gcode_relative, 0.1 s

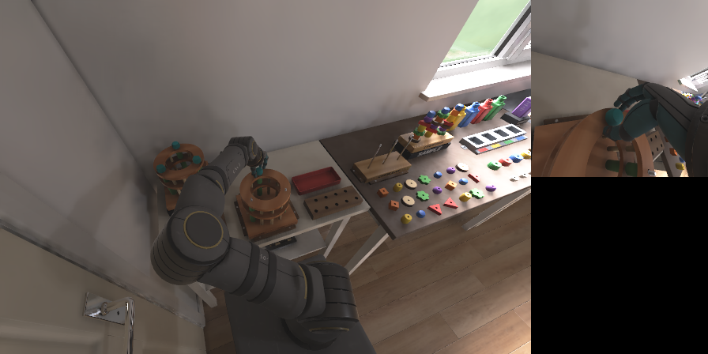R 507 -20 168, -2 2 -100, 67 -74 -2, 38, tips 13 14 104, 20 65 105, 5 65 106. Base. Camera 12 134 744, 61 -22 -76, -34 -94 0

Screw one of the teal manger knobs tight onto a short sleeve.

G91 G1 X0.0 Y0.0 Z0.0 A0.0 B0.2 C9.6 S37.8
